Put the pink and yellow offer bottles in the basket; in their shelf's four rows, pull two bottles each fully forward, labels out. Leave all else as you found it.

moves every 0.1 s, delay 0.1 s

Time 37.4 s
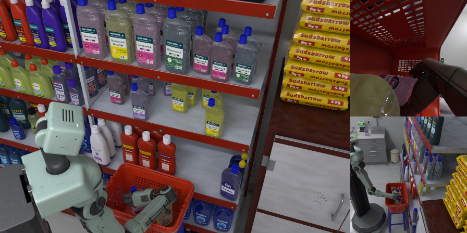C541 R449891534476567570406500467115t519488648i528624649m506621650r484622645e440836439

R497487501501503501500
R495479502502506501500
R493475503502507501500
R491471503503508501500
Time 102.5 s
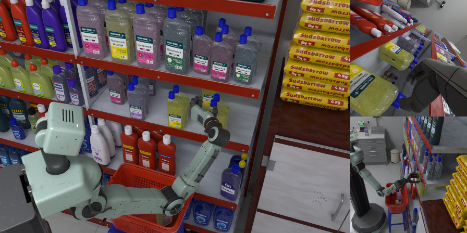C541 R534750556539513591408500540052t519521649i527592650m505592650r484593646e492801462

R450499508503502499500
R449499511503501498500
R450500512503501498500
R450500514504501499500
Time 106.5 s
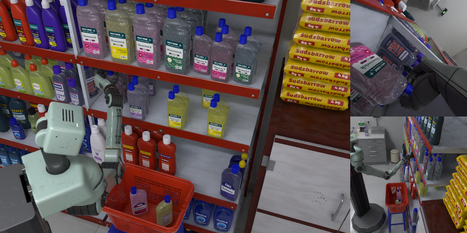C541 R413752633526493596403501526041t520526649i527586650m505586650r484587646e426800500

Rt500501500i500496500m500494500r500494500
Rt499496501i500502501m500492501r500491500
Rt500498500m500495500r500495500
Rt500504499i500497499m500499499r500496500
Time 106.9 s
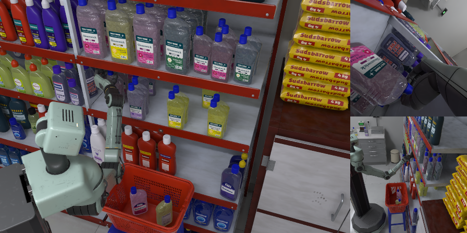C541 R413752633526493596403500526033t520530648i527583650m505581650r484581646e426800500

Rt501519495i500488497m500497497
Rt503532490i499481495m500493497
Rt503532488i499481494m500490496
R500496499t504531489i499480494m500489496r500499500
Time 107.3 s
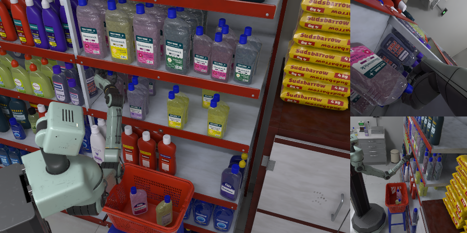C541 R413752633526493596403501526026t520535647i527580649m505580649r484578646e426800500

R500490499i500479494m501487496r500498500
R499484499
R500481499t501530489m501489496
R500484499501500500500i499477493
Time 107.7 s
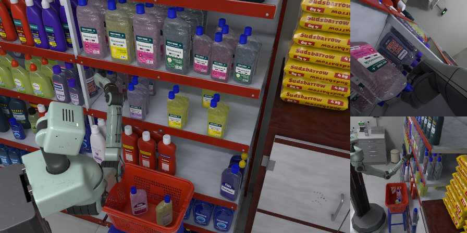C541 R413749633526494596403501526025t524536647i528582650m505579649r484576646e426798501

hold
hold
R500499499
hold
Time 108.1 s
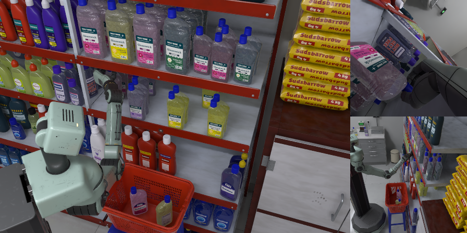C541 R413745633526493596403500526025t523536647i527581650m506579650r484576646e426797502

R501498492t498530489
R503498481
R504498469500501500500
R504497459500502500500
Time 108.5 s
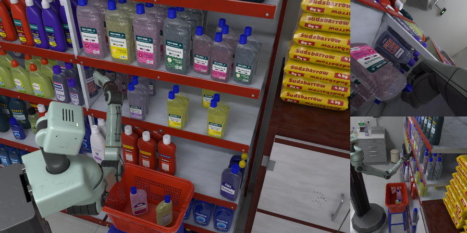C541 R413746630526493596403500526025t523536647i527581650m506579650r484576646e427799500

R505497454500503500500
R506498452501504500500
R508498453501505500500t497530489
R510498456500505500500
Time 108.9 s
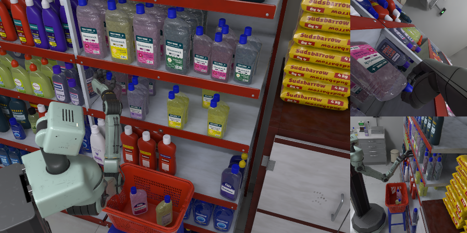C541 R416745610529493595404500530025t522536647i527581650m506579650r484576646e427810491

R515498461
R521499466
R528499471
R535499475500499500500
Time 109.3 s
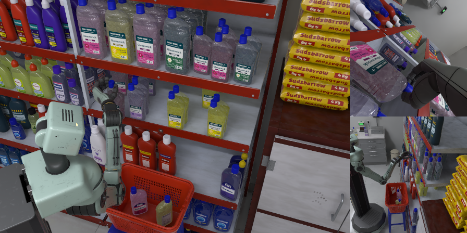C541 R422745592533493594406500533025t521536647i527581650m506579650r484576646e429817483

R540499479500497500500
R543498482500496499500
R544498484500496499500
R544498485500496500500
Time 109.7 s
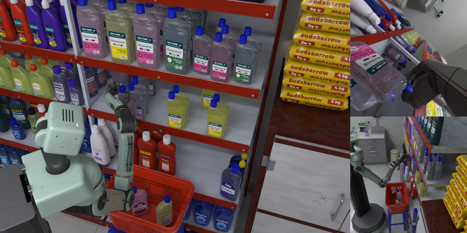C541 R438745583529493595404500530025t521536647i527581650m506579650r484576646e440819478

R543498488500497500500
R542498491500497500500
R539498496
R534499502
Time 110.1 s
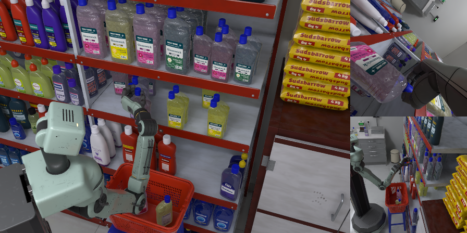C541 R457745577524493597403500524025t521536647i527581650m506579650r484576646e453818475

R527499508
R520498513
R513499517500501500500
R508499519
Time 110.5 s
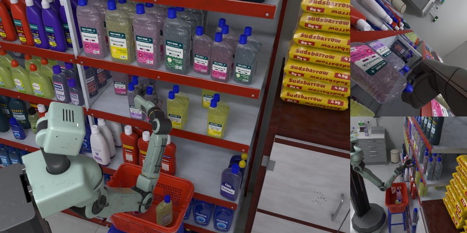C541 R470745580523493597403500523025t520536647i527581650m506579650r484576646e460814476

R504501515500502499500
R502504509t498530489
R500509504
R498511501
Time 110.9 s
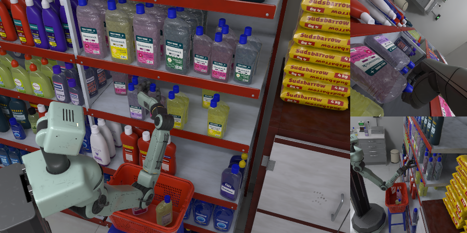C541 R472746587525493597403500525025t520536647i527581650m506579650r484576646e460812478

R496511501500500500500t499515495i500489497m500494498
R493509503t501500500i500499500m500499500
R493505503t500499500i500501500m500501500r500501500
hold
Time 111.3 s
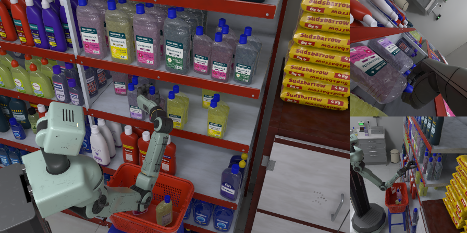C541 R471751589525493597403500525027t520535647i527581650m505580650r484576646e458815476

Rt500500499i500501500m500501500r500502500
Ri500501500r500502500
Rt500496500i500505500m500505500r500506500
Rt500489501i500509499m500509499r500512500
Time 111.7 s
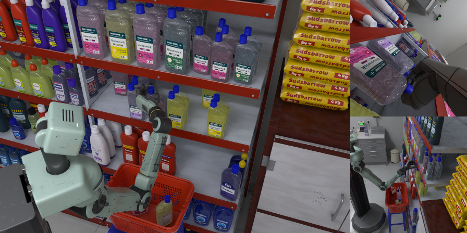C541 R470752589525493597403500525030t520533647i527583650m505582650r484577646e457815476

Rt500487501i500510499m500510499r500514500
Rt500491501i500505500m500506500
hold
hold
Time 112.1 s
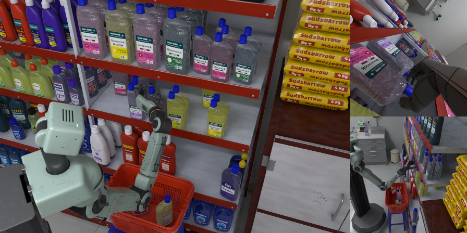C541 R470752589525493597403500525052t520521648i527593649m505592649r484591646e457815476

Ri500499500
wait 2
R497498493501501500500
R493496486502503500500
R488496483501504500500
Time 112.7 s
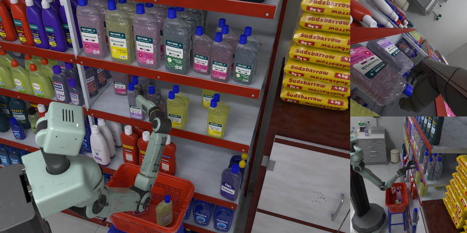C541 R470752588526492596403500526052t520520649i527592650m505592650r484593646e457816476

R483496484500505500500
R475498489498506501500
R467499495497506501500
R460498501497506501500
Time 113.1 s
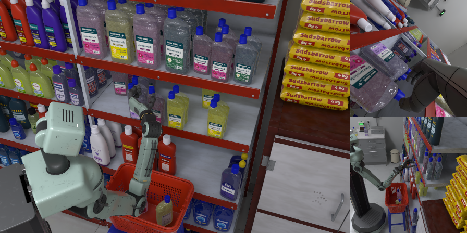C541 R462750581533493594406500533052t520520649i527592650m505592650r484593646e451820473

R455497506497505501500
R453497513497504501500
R454498520498504501500
R460499525
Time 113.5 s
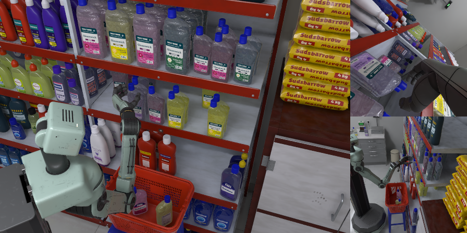C541 R443749584541498591409500541052t520520649i527592650m505592650r484593646e438820478

R466500528499501500500
R473501530
R476502533
R478501539
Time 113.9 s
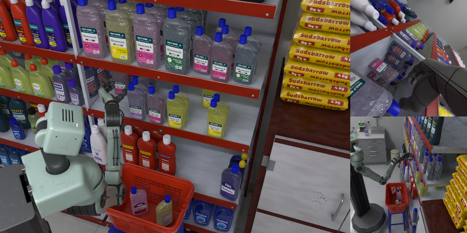C541 R428749596544500590410500544052t520520649i527592650m505592650r484593646e428816484

R479501544
R481501547
R484501549500499501500
R489501549
